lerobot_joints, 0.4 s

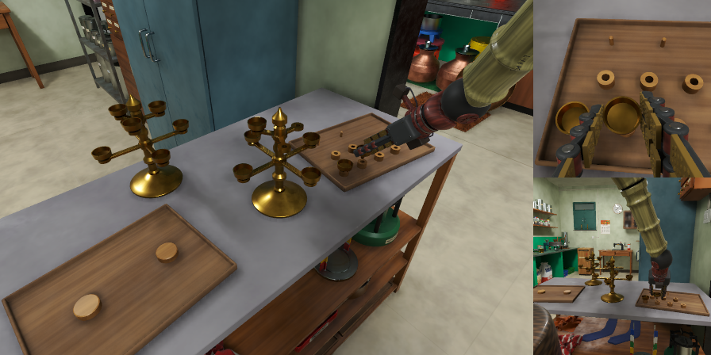R joints 46 19 60 67 93 26 55, 615 -428 873, 67 -7 -74, -9 -100 0, 40. Torso joints 260. Camera 260 232 1348, 59 -51 -63, -67 -74 -2
{"j1.pos": 45.9, "j2.pos": 19.5, "j3.pos": 60.0, "j4.pos": 66.7, "j5.pos": 92.8, "j6.pos": 25.9, "j7.pos": 54.7, "grip.pos": 30, "t1.pos": 259.5}

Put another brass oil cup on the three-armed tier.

{"j1.pos": 44.2, "j2.pos": 16.6, "j3.pos": 50.9, "j4.pos": 74.6, "j5.pos": 78.0, "j6.pos": 32.5, "j7.pos": 62.1, "grip.pos": 23, "t1.pos": 259.6}
